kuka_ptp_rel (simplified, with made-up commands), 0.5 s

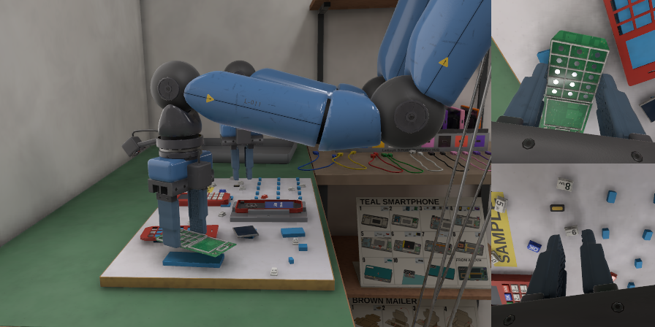R joints -2 12 94 0 -106 -102, 507 -203 57, 0 0 -100, -97 -24 0, 20. L joints -5 20 84 0 -103 156, 554 177 61, 0 0 -100, -48 -88 0, 50. Torso joints 731. Base. Camera 385 833 322, 11 -97 -22, -99 -10 -3

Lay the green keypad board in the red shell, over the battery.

R: PTP_REL {A1 -0.66, A2 -0.06, A3 -1.20, A4 -0.04, A5 1.26, A6 0.64}
L: PTP_REL {A1 -7.60, A2 -4.44, A3 7.30, A4 -0.12, A5 -2.69, A6 -31.82}
L: GRIP(43.7)
